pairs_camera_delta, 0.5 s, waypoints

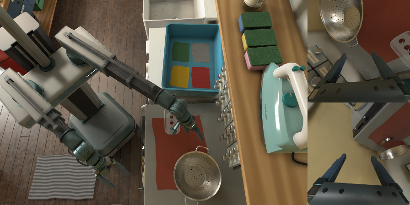R -158 359 991, 53 67 52, 78 -63 2, 80. L 207 164 1081, 42 59 69, -65 -34 68, 80. Camera 1273, -6 -39 -92

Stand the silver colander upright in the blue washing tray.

R: position x=+0 y=+0 z=+0 rotation rx=+0.1 ry=-0.1 rz=+0.0 | L: position x=-62 y=+135 z=-73 rotation rx=-22.9 ry=-16.4 rz=-17.4
